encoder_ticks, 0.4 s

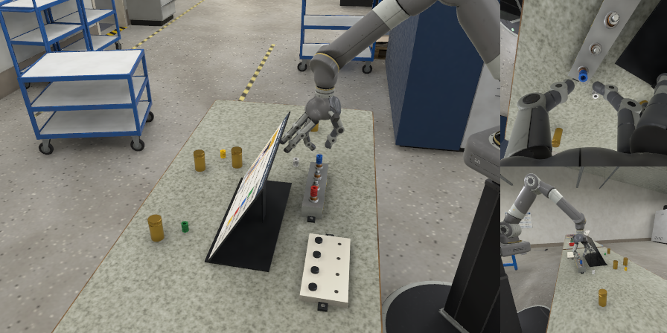R joints 49 33 -4 102 -11 53 -53, 399 -436 141, 0 0 -100, 97 -26 0, 33, tips 0 -29 176, 30 124 157, 0 27 178, -30 123 159. Torso joints 857. Base. Camera 1184 577 854, -39 -75 -54, -88 47 -2
2609,2424,2006,3203,1921,2651,1443,33,0,-29,176,30,124,157,0,27,178,-30,123,159,857,0,0,2048

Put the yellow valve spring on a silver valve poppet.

2609,2425,2006,3202,1921,2652,1442,33,0,-30,176,30,124,157,0,27,178,-30,125,156,857,21,-1,1999
